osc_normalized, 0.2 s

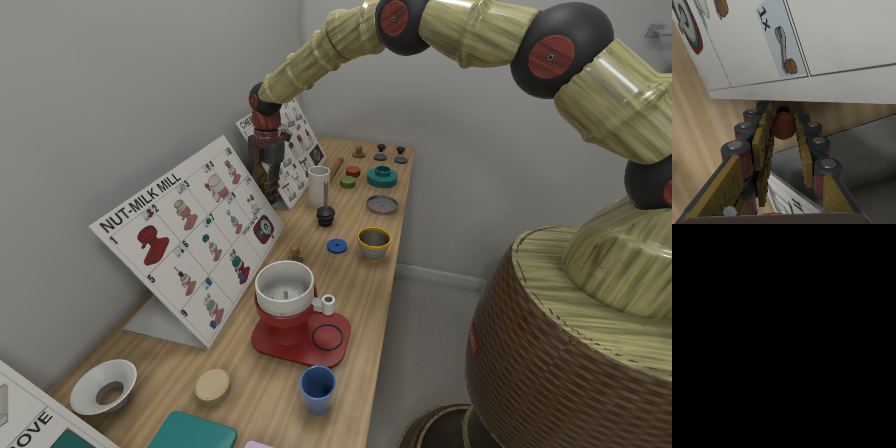R 754 -350 72, 7 5 -100, 94 -34 5, 20. Base. Camera 412 451 574, 13 -81 -57, -98 -18 3

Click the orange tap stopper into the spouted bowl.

[-0.151, 0.034, 0.227, 0.000, 0.003, -0.168, 0.86, 0.000, 0.000, 0.000]
